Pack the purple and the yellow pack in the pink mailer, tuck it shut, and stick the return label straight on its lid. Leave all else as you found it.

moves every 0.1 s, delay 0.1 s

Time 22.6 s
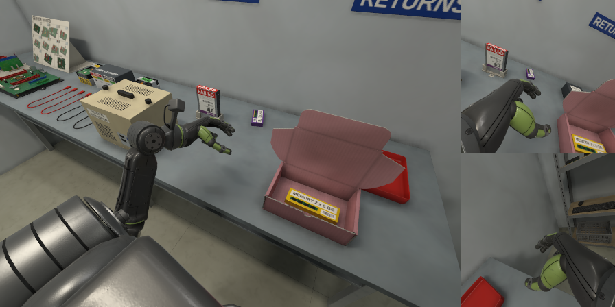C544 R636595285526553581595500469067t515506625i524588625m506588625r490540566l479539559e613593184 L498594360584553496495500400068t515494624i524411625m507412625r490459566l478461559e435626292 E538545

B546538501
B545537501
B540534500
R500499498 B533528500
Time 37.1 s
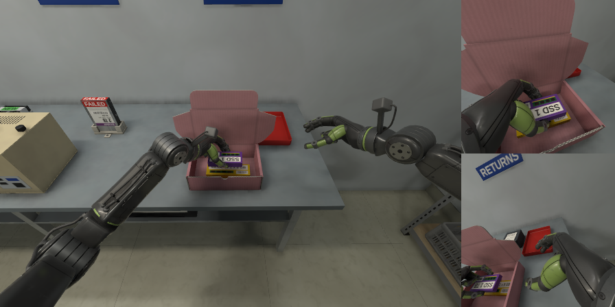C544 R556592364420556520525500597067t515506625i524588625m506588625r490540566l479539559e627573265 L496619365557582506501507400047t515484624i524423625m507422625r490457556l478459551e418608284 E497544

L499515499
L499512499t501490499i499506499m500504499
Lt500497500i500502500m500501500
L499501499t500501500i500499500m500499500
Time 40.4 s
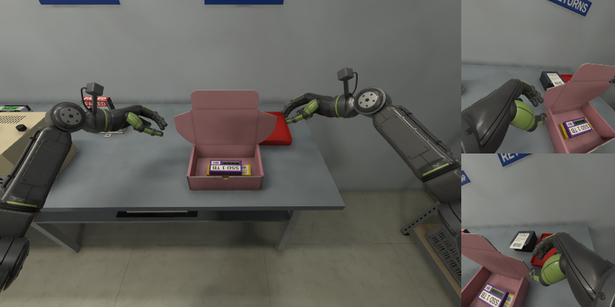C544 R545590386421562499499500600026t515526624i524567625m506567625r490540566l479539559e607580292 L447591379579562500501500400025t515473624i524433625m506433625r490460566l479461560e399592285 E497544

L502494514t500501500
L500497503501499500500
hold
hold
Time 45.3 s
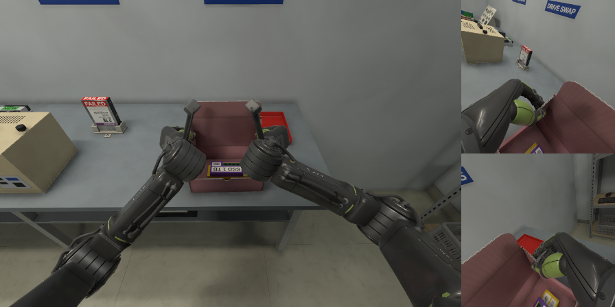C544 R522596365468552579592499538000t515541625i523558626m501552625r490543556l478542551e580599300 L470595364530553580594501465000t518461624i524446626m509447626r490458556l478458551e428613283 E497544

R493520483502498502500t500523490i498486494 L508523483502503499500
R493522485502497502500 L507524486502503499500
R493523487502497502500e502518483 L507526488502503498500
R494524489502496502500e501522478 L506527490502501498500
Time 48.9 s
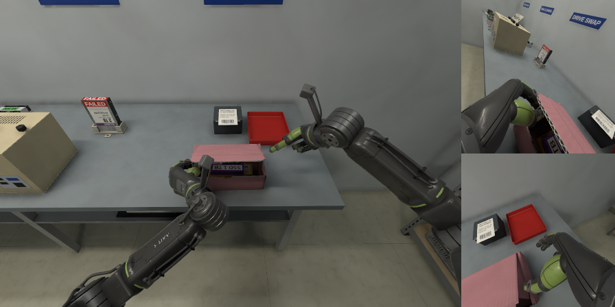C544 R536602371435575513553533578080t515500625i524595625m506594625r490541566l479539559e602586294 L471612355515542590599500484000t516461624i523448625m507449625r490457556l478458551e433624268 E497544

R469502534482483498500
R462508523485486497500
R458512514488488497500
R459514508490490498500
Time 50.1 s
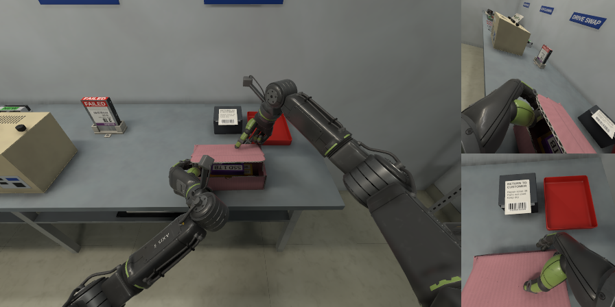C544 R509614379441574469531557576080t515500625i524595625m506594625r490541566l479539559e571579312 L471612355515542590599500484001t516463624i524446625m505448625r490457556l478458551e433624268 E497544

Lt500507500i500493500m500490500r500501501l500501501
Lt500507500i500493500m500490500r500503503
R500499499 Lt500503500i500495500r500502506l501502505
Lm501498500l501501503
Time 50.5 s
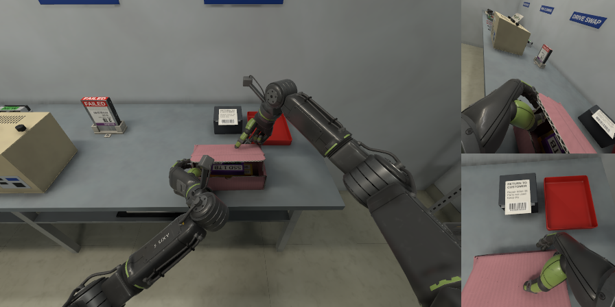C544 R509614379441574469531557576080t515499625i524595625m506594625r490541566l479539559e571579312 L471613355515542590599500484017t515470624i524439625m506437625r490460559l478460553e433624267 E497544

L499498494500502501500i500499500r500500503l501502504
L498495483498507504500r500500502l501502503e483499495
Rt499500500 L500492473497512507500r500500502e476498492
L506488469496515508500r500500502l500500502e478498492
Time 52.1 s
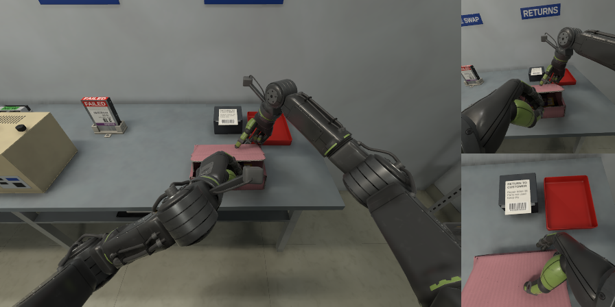C544 R509614379441574469531557576081t515499624i524595625m506594625r490541566l479539559e571579312 L506594328547583529520523405006t515462623i523441625m506441625r490460566l479461559e430609287 E497544

L515492501493526515500e493465529
Rt499501500 L513491504493525514500e496465526
L512491505493523513500e501468522
Rt499502500 L511492504495520510500e500470518
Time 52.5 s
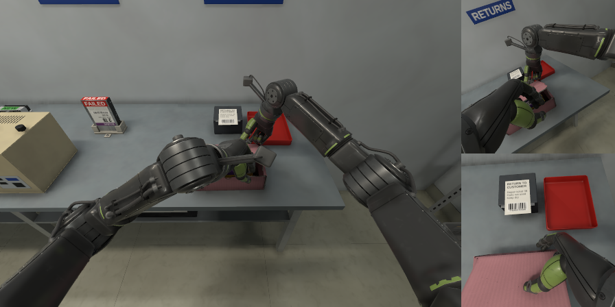C544 R510614379441574469531557576081t515499624i524595625m506594625r490541566l479539559e571579312 L512591329533594505479512403011t515466624i524439626m506440625r490459566l479461560e429595298 E497544

L507494503496515507500e497475513
Le498487506
L500498499
L500499499500500500500
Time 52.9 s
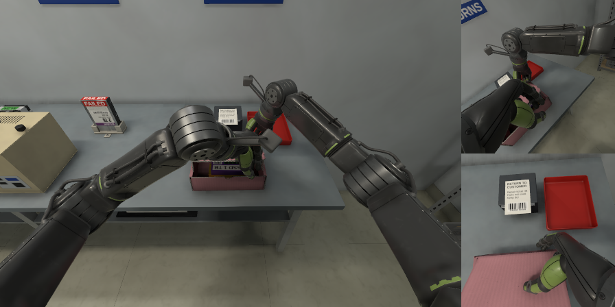C544 R509613379441574469531557576081t515499624i524595625m506594625r490541566l479539559e571579312 L513590329527596497465507406011t515466624i524439626m506440625r490459566l479461560e428588302 E497544

hold
hold
L500506503500501500500
L501512507
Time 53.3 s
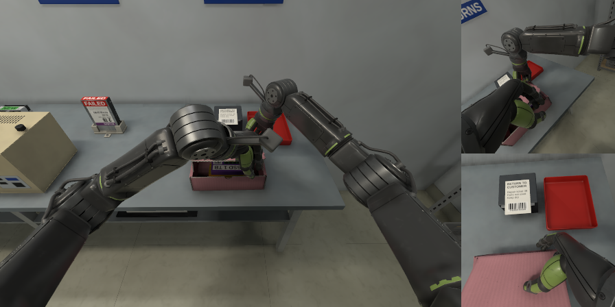C544 R509613379441574469531557576080t515499624i524595625m506594625r490541566l479539559e571579312 L514591330527596497464507407011t515466624i524439626m506440625r490459566l479461560e428588302 E497544

L501513510501501500500
Rt498502501 L500512510503501500500
L498516508508500500500m500495502
Rt498500500m499496500 L497521506511499500500m500491503
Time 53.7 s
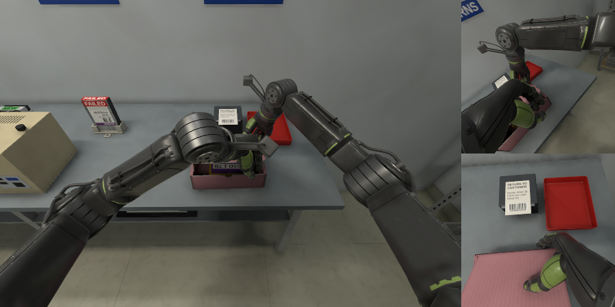C544 R510613380441575469531556577081t514501625i524595625m508600625r490541566l479539559e571579312 L514596334527596502463513408007t515466624i524439626m506449622r490459566l479461560e426591300 E497544

Rt500502500i500498501m498496501 L498521504511499500500m501488505
Rt501510500i500494501m497490501r500500498l500500498 L498518504510499501500m501485506
Rt502518500i499489501m497484501r500500497 L498517505508499501500m501482506
Rt502520499i499486501m496481501l501500497 L498517506507499500500m501480507
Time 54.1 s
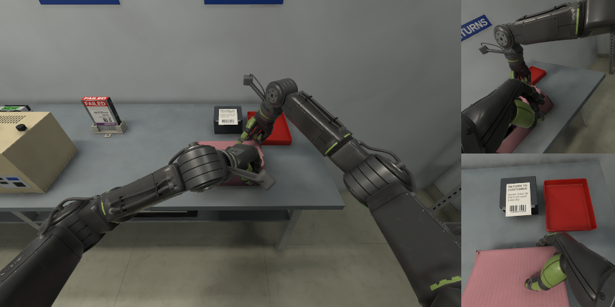C544 R510613381441575470531555577074t515511625i524595626m510604624r491541564l478539558e571579313 L515603334527595517462527411006t515466624i524439626m506451621r490459566l479461560e423597296 E497544

Rt500489499i499500500m497489501r499500502l500500502 L497518508508499500500m501477508
Rt499481499m496488501r499500502l500500502 L496519510508499501500m500474508
Rt498478499m496486501r500500502 L496518513507498501500m500472508
Rt496485498i499498500m495483501r500500501 L497516515507499500500m500473507
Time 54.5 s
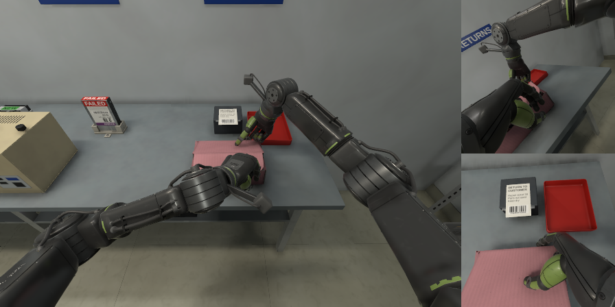C544 R510612381440574470531556577083t521502625i524596625m510604624r490541565l478539559e571578312 L514610337526592528463536415010t515466624i524439626m506443624r490459566l479461560e421602291 E497544

Rt493490498m495482501 L498512516508499500500m500476505e495503494
Rt495496499m496485500 L498510513509500500500m500487502
Rt496501500m497488500 L499505512511500500500m500493501
Rt497504501 L499501512512500500500m500497501
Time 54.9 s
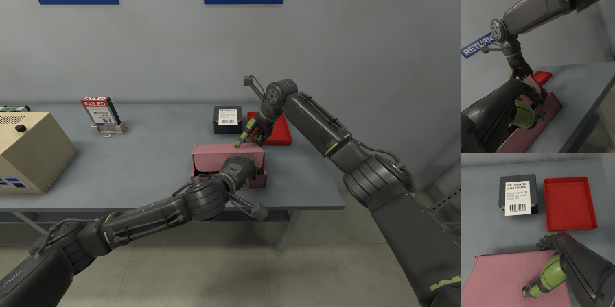C544 R510614380441574469531557576088t515491623i523594625m505594625r490540566l478539559e571579312 L514615343526588540463548420018t515466624i524439626m506427628r490459566l479461560e419605287 E497544

R499499497500500500500t497506501 L499499511511499500500m500500501
Rt497508501 L499497508509499500500m500501500
Rt497509501m500491499 L499497505506500500500m499502500
Rt497510501 Lm499502499
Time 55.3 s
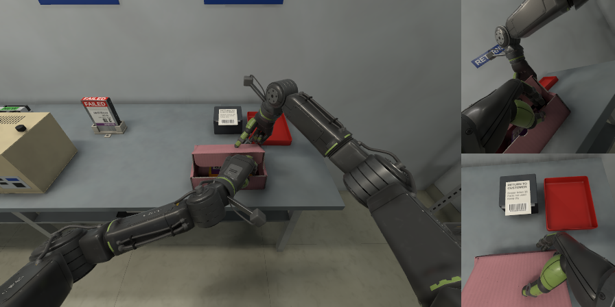C544 R510613380440574469531557576084t515494624i523594625m505592625r490540566l478539559e571579312 L514615347526582551462557427015t515467624i524439626m506435627r490459566l479461560e419607285 E497544

Rt497510501m501493499 Lm500501499
Rt497510501 Lm500501499
Rt496509501m501495500 Lm500501500
Rt496509501m500496500
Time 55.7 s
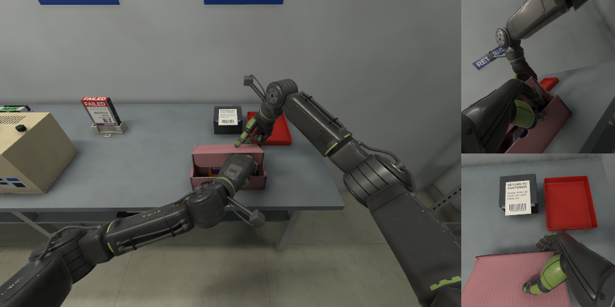C544 R510613380440574469531557576080t516498624i523594625m506591625r490540566l478539559e571579312 L514615347526582552462558427013t515466625i524439626m507438626r490459566l479461560e419607286 E497544

hold
Rm500497500 Lm499499500
R499501498501500499500t496507500m500498500 L498500500502499500500
R499502497503501500500 L498501499507499500500
R499502496506502500500m500499500 L498503499510499500500
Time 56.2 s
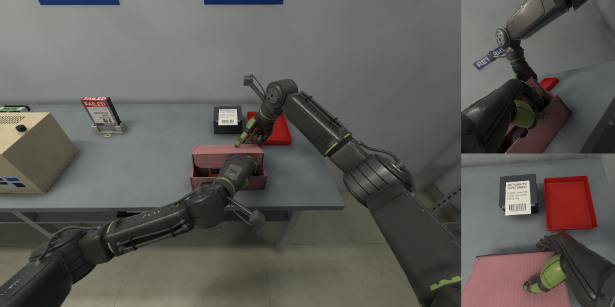C544 R509613380440574469531556576078t515500624i523594625m506591625r490540566l478539559e572580312 L514615347526580554463559429012t515466624i524439626m506440625r490459566l479461560e419608284 E497544

R499503495508501499500 L499503498512500500500m500498501
R499504495509500499500m500500501 L499502498512500500500e498508490
R499505495509500500500 L499502498510500500500
R500506495509500500500t497505501m500501500 L499501498509500500500m501496502
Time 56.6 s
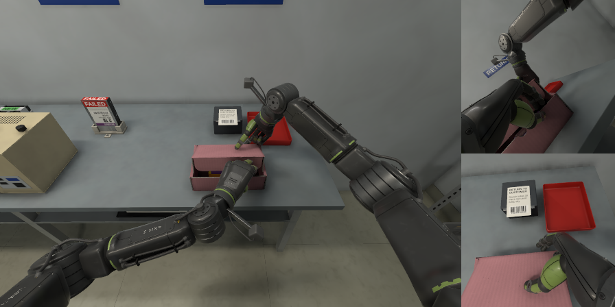C544 R509613379440577479532548582077t515501624i523594625m506592626r490540566l478539559e577583309 L514616346525571566462570440011t515466624i524439626m506442625r490459566l479461560e418612280 E497544

R499506495509500499500 L499501498508500500500m501495502
R499506495509500499500t496504501 L499500497507500500500m501494502
R498506495509500499500m500502500 L499498495506500500500m500493502
R499507495508500499500 L498497490504499499500
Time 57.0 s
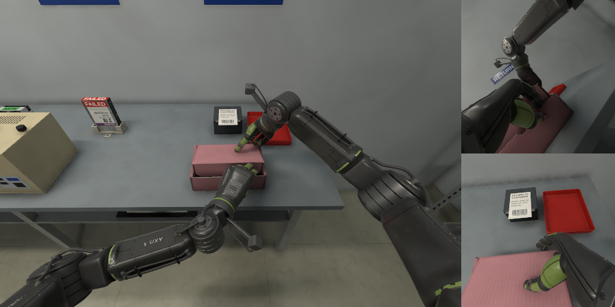C544 R509614378439578488532538587077t516502625i523594625m506593625r490540566l478539559e581587306 L514617345525563573462576448011t515466624i524439626m507442625r490459566l479461560e418615276 E497544

R499507495509500499500t495502500 L497494485m500493502
R499505496509500499500t495501499 L493490483500497498500
R500503496509500500500t496500499 L489485485500494496500m500502500
R500504496509500500500 L485482490499492494500m500504499e498503494
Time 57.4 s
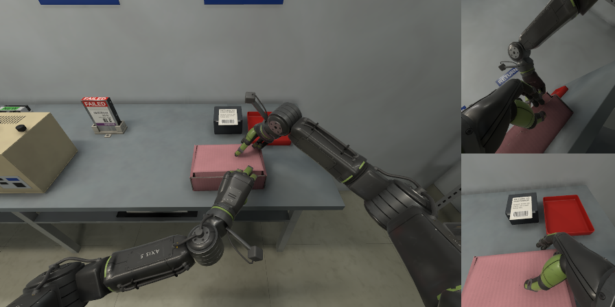C544 R509616377439580497532527591077t514502625i523594625m506594626r490540566l478539559e584590303 L512614339524561576466578448014t515466624i524439626m507435627r490459566l479461560e417617271 E497544

R500504496509500500500t497499500 L483480494499491493500
R500505496509500499500 L484481496499490493500
R500504496508500499500t497497499 L487484496499491494500
R500504496507500500500 L491488497499494496500
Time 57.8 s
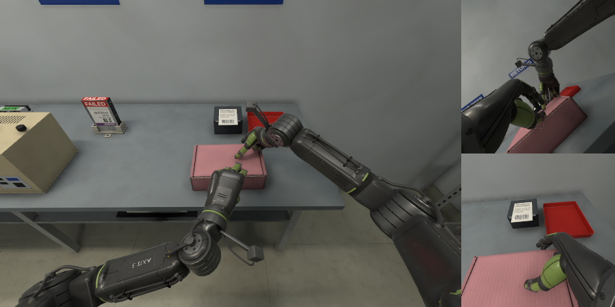C544 R509617377439579507532516593077t515502625i523594625m506594626r490540566l478539559e587593300 L505606337520560578481580443012t515466624i524439626m507439626r490459566l479461560e418619269 E497544

R500503497506500500500t497497499 L495494498
R499503498504500499500t496497500
R499504498502500499500
Rt495497499
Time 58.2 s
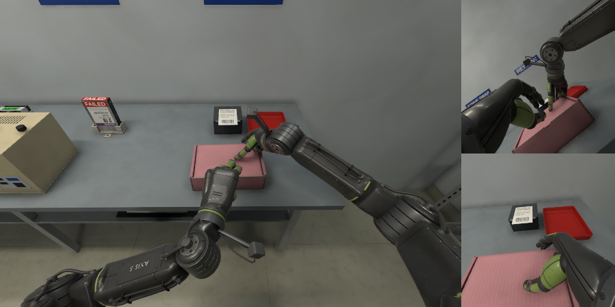C544 R510617377439578513532510594079t517500625i523594625m506594626r490540566l478539559e588595299 L502604337519560578485580442012t515466624i524439626m507439626r490459566l479461560e418619269 E497544

Rt494497499
L500499499
R498497499t493497499 L500496507500499500500t500508500i500492500m500493500
R498485501e501491505 L499492521499498500500
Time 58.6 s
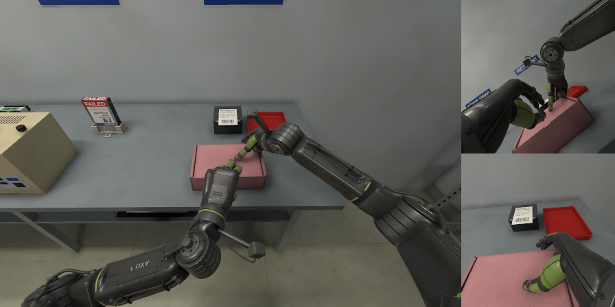C544 R509617377439578512532510594080t514499624i523594625m506594626r490540566l478539559e588594299 L503604338518560578486580442016t515468625i524438626m507437626r490459566l479461560e418619270 E497544

R506476502504498500500t499512500i500488500m500489500 L497488535499496500500e508489522
R518476500507493502500t504514501 L497486544499495500500e511486527
R528483497510489504500t504513501i500489500m500488500 L498486549499495500500e513485528
R536487495513486505500t502511500i500488500m500488500 L498488551498495500500e515485526
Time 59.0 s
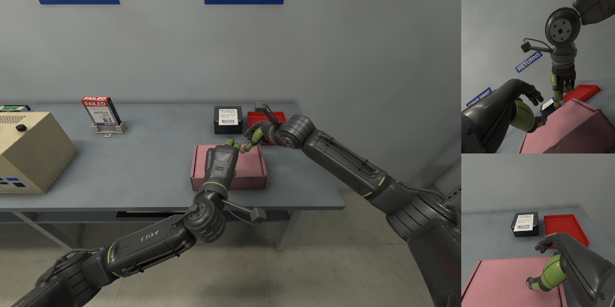C544 R516608377436575514523502597057t514511625i523582625m506583626r490540566l478539559e597590296 L502599356513562578489579439027t515474624i524432626m507432626r490459566l479461560e423614280 E497544

R539489493514485505500t501509500i500488500m500488500 L497493551498494500500e517485523
R539490493515485505500t500509500i500488500m500487500 L496501552499494500500e518486520
R534491494513486504500t500509500i500487500m500487500 L496510551499494499500e519489517
R528493496511489503500t500510500i500494500m500494500 L495518550498494499500e521491514
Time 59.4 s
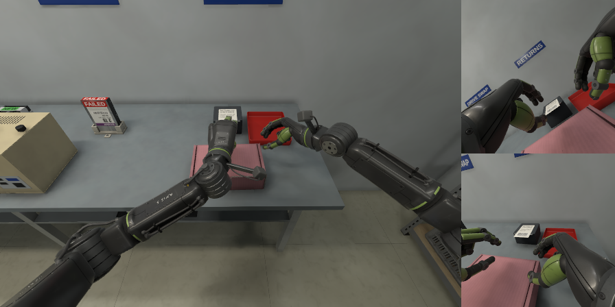C544 R533604374427567513500481598026t515524625i524564626m506565626r490540566l478539559e612585284 L500601382505565576496576436027t515474624i524431626m507432626r490459566l479461560e430608289 E497544

R518494498508493503500t500511500i500494500m500494500 L495522547498494500500e524490513
R507497499t500505499i500496499m500496499 L496524546499494500500e527489513
R500498499t500503500i500497500 L497523541499495500500
Rt500506498i500496499m500496498 L497519532499496500500
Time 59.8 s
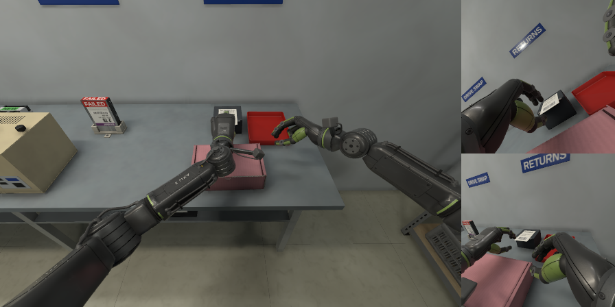C544 R537603374425565513496476597014t515531624i524560625m506560625r490540566l478539559e615583281 L499610400500567575500575433027t515474624i524431626m507432626r490459566l479461560e441603295 E497544

Rt501513496i499494498m500494498r500500497l501500498 L497511520
Rt500502500i500499500m500499500r500500501l501500500 L498505508
Rt500496502i500503501m500503502r500500501l500500501
hold
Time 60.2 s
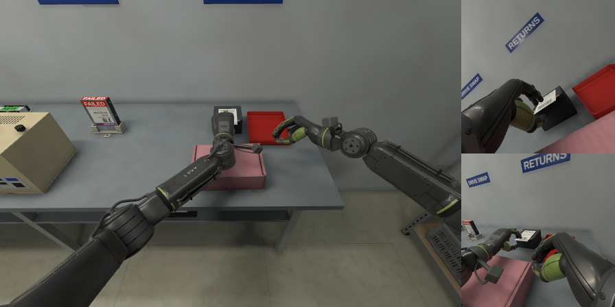C544 R536603374425565513496476597007t515536624i523558625m506558625r490540566l479539559e615583281 L498613405498567574501574433027t515474624i524431626m507432626r490459566l479461560e446601296 E497544

Rm500502501
hold
hold
R498498498
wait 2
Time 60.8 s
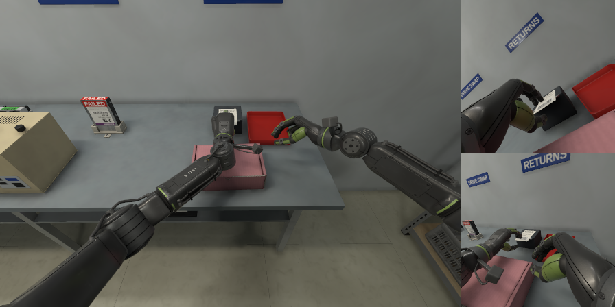C544 R536603374425565513496476597011t515534625i523560625m506560626r490540566l478539560e615583281 L498614405498567574501574433027t515474624i524431626m507432626r490459566l479461560e446601296 E497544

hold
L499501508
L499504517500499500500e514484510
L498502519e514478513
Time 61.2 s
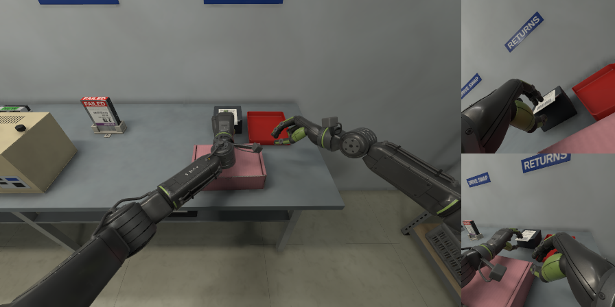C544 R536603374425565513496476597011t515534625i523560625m506560626r490540566l478539560e615583281 L498615409498567574502574433027t515474624i524431626m507432626r490459566l479461560e448598298 E497544

L498499516e512479511
L498498509e508487507
hold
hold
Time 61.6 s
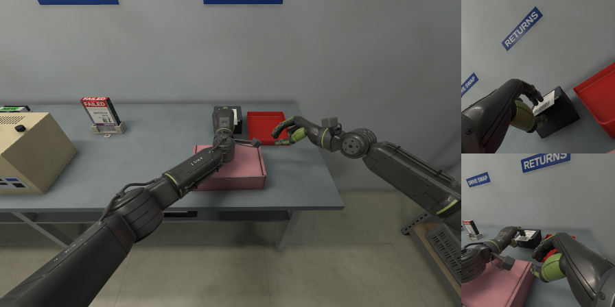C544 R536603373425565513496476597011t515534625i523560625m506560626r490540566l478539560e615583280 L498615414498567574502574433027t515474624i524431626m507432626r490459566l479461560e451592301 E497544

Lt500494500i500507500m500506500
hold
Lt500495500i500507500m500506500
Lt500495500i500507499m500506499
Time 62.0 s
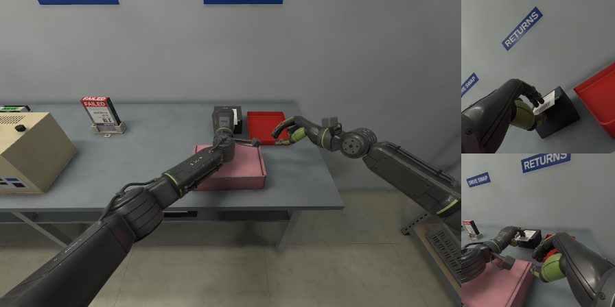C544 R536603374425565513496476597011t515534625i523560625m506560626r490540566l478539560e615583280 L498615414498567574502574433016t515469624i524438626m507438626r490459566l479461560e451592301 E497544

Lt500496500i500507499m500506499
Lt500495500i500506500m500506500
Lt500495500i500505500m500505500
Lt500495500i499500500m500505500
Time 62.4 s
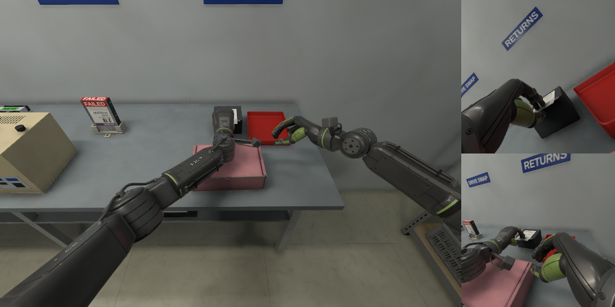C544 R536603374425565513496476597011t515534625i523560625m506560626r490540566l478539560e615583281 L498615414498567574502574433005t515465625i524445626m507444626r490459566l479461560e451592301 E497544

Lt500497499i499502499m499502499
Lt501492497i499505498m499504497r500500499l500500499
L498499500t501492497r500500497l500500498
L498491503m500505498l501500497
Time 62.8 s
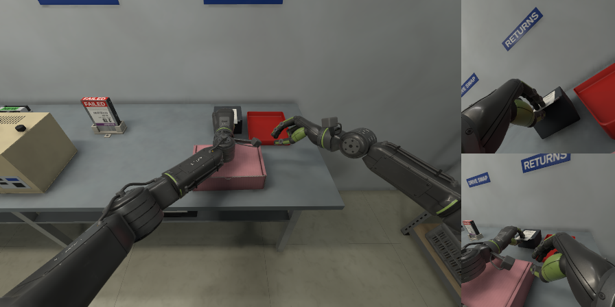C544 R536603374425565513496476597011t515534625i523560625m506560626r490540566l478539560e615583281 L498615414498567575502575433002t515462624i524446625m506445625r490459565l478461559e451592302 E497544

L498482507r500500497e501484508
L498476509t501494498i499505498r500500497l501499498e500478511
L499474508t501494498r500500497l500499498e500477510
L499472506t501493498i498505498m499503498l500500498e499477510
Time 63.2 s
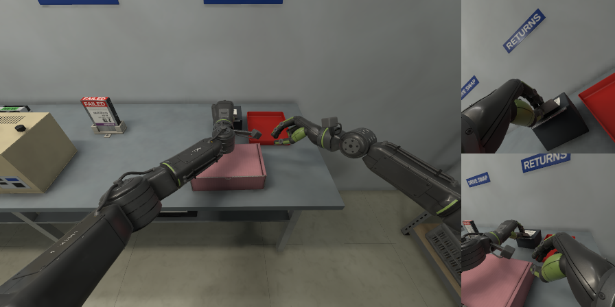C544 R536603374425565513496476597011t515534625i523560625m506560626r490540566l478539560e615583280 L498607417498567574502574433000t515460623i524448625m506447625r490460561l479460555e451585305 E497544

L499468505t501492497m499504498r500499498l500500498e498476509
L499463501t501491497i498505498r500499498l500499498e495478509
L499463495t501490497i499506498m500505498r500499498l500499498e490484506
L499473477501499500500r500499498l500499498e478499501
